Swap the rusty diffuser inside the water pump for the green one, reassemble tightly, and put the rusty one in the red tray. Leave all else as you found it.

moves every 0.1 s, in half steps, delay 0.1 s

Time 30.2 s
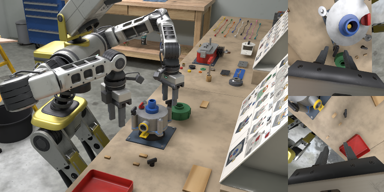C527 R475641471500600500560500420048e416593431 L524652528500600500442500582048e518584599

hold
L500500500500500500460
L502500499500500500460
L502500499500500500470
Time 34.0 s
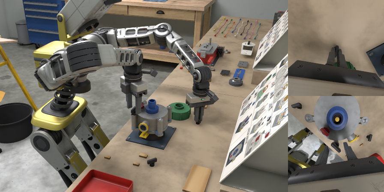C527 R488653514500600500560500420048e457576452 L558682542500600500404500471009e522601599

hold
R508500532 L500502500500500500531
R513500563
R490500563
R460500539
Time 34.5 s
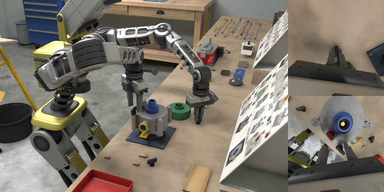C527 R490653520500600500560500420048e462575457 L558682542500600500404500471009e522601599

R439500500
R439498470 L501496502
R463498445 L500470500
R501500441e455512455 L498440501500504500520
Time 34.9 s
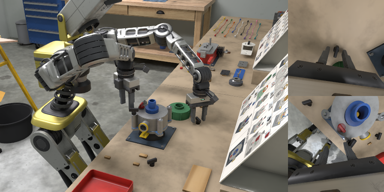C527 R480653522500600500560500420048e459574457 L558682542500600500404500471040e522601599

R539500464e487510482 L494426506500520500500
R562500494e522506512 L487426513500542500500
R558500532e548498539 L479450523501566502500
R538500557e552492553 L471474530501586502500
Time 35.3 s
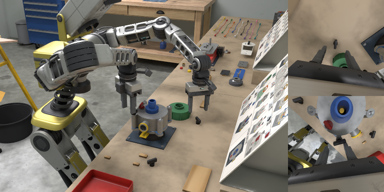C527 R485653514500600500560500420048e456576452 L557668543501600500401501486060e521593603

R497500556e535486544 L468492532500596500500
R460498539 L466496533500596500500
R438498503 L466498533500596500500
R439500470 L468500532501596502500
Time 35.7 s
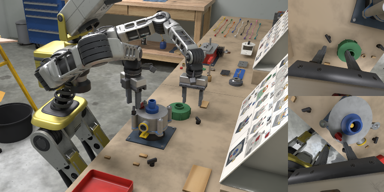C527 R486652524500600500560500420048e463573460 L550665550500600500413500550060e521590613

R465500444 L468500532501596502500
R500500439 L467500530500596500500e494500539
R539500464 L468500532500596500500e492500540
R562500494 L471500530501590502500e493504538
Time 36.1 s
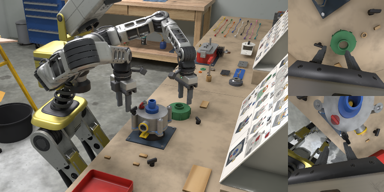C527 R479652516500600500560500420047e454575451 L543664557501600500467500594060e520591623

R560500531 L484502519501558502500e495500522
R538500557 L494502506e499500506
R495500557
R460498539
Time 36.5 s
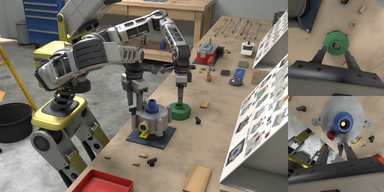C527 R490652520500600500560500420048e462575457 L539664561500600500510500600060e519591627

R441498504
R439500470e457492465
R463500445
R501500441
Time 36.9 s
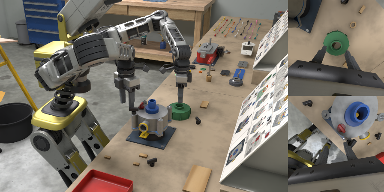C527 R480652522500600500560500420048e459573457 L539665561500600500509500600060e519591627

R539500464 L500500500
R562500494
R558500532
R538498557
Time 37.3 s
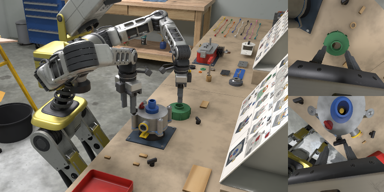C527 R485652514500600500560500420048e456576452 L539664560500600500509500600060e519591627

R497498556
R460498539e509480525
R438500503e480482494
R439500470
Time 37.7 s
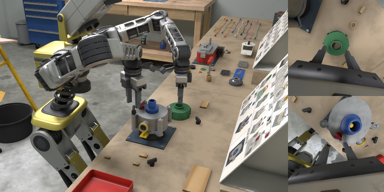C527 R486652524500600500560500420048e463573460 L539665561500600500509500600060e519591627

R466500446
R501500441
R539500464
R561500492
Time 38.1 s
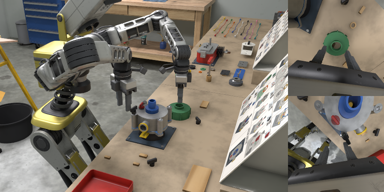C527 R479652516500600501560500420047e454575451 L539664561500600500509500600060e519591627

R558500530
R541500547
R511500510e507494512
R489500460e467500469
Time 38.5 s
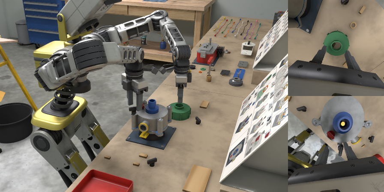C527 R490652519500600500560500420048e461576457 L539665561500600500509500600060e519591627

R487500456
R494500483
hold
hold
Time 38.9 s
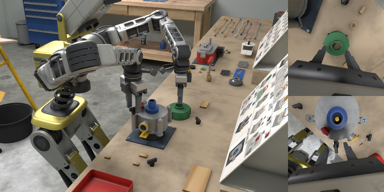C527 R488652513500600500560500420048e456576452 L539664560500600500509500600060e519591627

hold
hold
R502500499500500500460 L499520503
R502500499500494500460 L498540501
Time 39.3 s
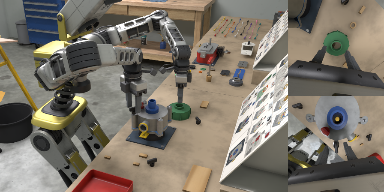C527 R488652514500600500560500420048e456576452 L539664561500600500509500600060e519591627

R502500499500462500466 L498550501
R502498499500428500500 L500542500
R502496499500410500500 L501526502
R502496499500406500500e501514494 L500508500499500498460
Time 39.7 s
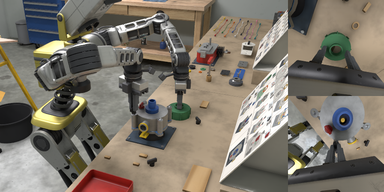C527 R488652513500600500579500439009e457578451 L539673561500600500509500600060e520596627

R502494499499404498500 L500500500499500498460
R502494499499404498500 L500498500500500500460
R500496500500404500500 L500500500500500500490
R497498499500412500500e503514493 L500500500500500500490
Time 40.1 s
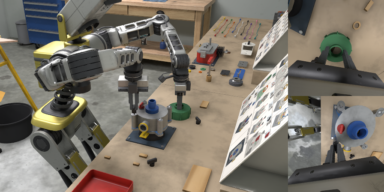C527 R489651513501600500600499504009e458582450 L539675561500600500509500600043e520596627

R500498500500444500500 L500500500500500500490
hold
hold
R500500500500500500500
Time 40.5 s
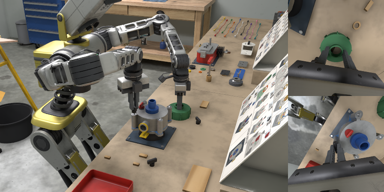C527 R488650513500600500589500545009e458584449 L539675561500600500509500600043e520596627

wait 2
R496472490500498500500 L501468497
R491448475500496500500 L501434490
R478468438500490500500 L502408473
R470510406500484500500 L501402460e494456471
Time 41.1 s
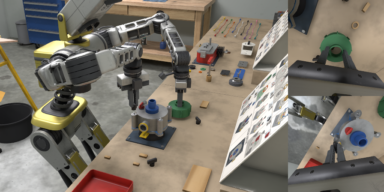C527 R488645511500600500589500547009e455582447 L539669560500600500509500600043e520594627

R467554398501484502500 L504402450e492452460
R470580410498486501500 L503404448
R476598428498488501500e439556467 L504412446
R482606441498490501500e452548476 L505420436
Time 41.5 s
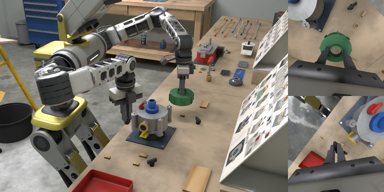C527 R481654491500600501583500556009e437593434 L540649551500600500509500600043e518585619

R488602465 L507438420
R494590487499498498500 L507458409
R499570498 L507478401
R500554500 L506494400
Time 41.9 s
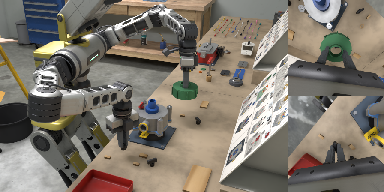C527 R479675483500600500580500560009e432603431 L541636535500600500509500600043e517581603

R500530500 L506512400
L506530407
L506554426
L506578449
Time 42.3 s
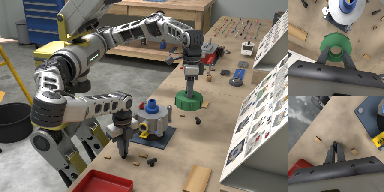C527 R479682483500600500580500560009e433605431 L542638514500600500509500600043e513587579

L506594472
L505598490
L503598501
L501594502
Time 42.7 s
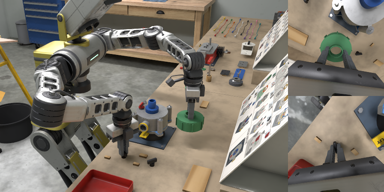C527 R479682483500600500580500560009e433605431 L543657506500600500509500600043e512598571

L501574502
L500550500e500522496
L500524500e498506497
hold
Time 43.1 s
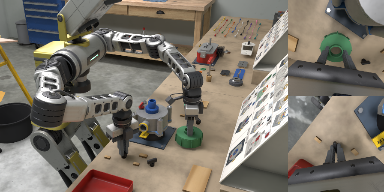C527 R479682483500600500580500560009e433605431 L543674506500600500509500600043e513606571

hold
hold
R500504500500500500531 L500502500500500500517
hold
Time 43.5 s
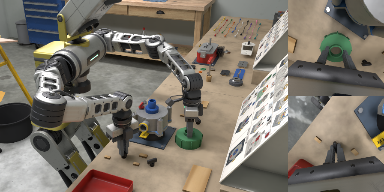C527 R479682483500600500580500560009e433606431 L543675506500600500509500600043e512606570

R500502500
hold
R500492500 L500494500
R500466500 L500468500
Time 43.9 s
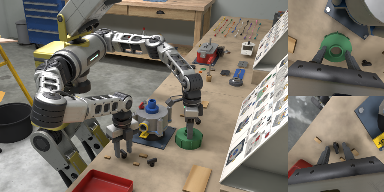C527 R479682483500600500580500560040e434606431 L543675506500600500509500600060e512607570

R502438499500500500520 L498434501500500500490
R501418494e477468498 L493404504500502500500
R503412489e476466499 L484390508500504500500
R509414476 L458394516500510500500
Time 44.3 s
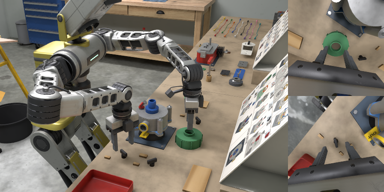C527 R479671483500600500580500560060e430602431 L542662506500600500510500600050e512600572

R513420464 L427410527500518500500
R516422454 L404438539501524502500
R517424452 L389462545501528502500
R515430453 L386480545501528502500e502458556
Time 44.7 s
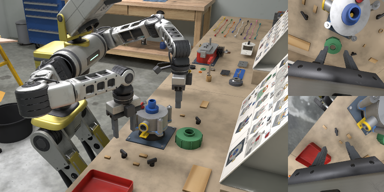C527 R481653476500600500580500560060e425598431 L528643512501600500522500598050e514585583

R512440459 L393492540501526502500e498466542
R506464475 L428520528501518502500
L465546515
R502500499 L489558505501502502500
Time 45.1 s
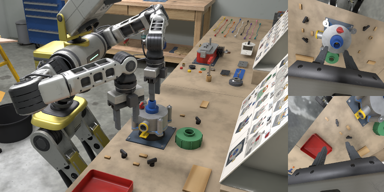C527 R484641468500600500580500560060e422595431 L508642520501600500539500592050e514578592

L496552500
L497532499
L500512500
hold
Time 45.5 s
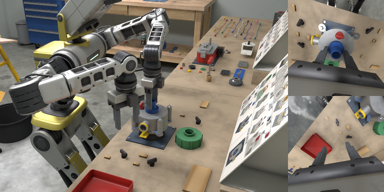C527 R484641468500600500580500560060e422595431 L506652521500600500539500592050e515583591

hold
L500500500
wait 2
L500500500498502501460
L499500498498502501460
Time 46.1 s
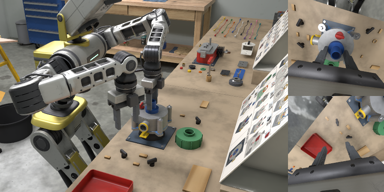C527 R484641468500600500580500560060e422595431 L506652521500600500539500592050e516583591

L499500498500500500460
L500500500500500500490
L500500500500500500490
L500500500500500500490
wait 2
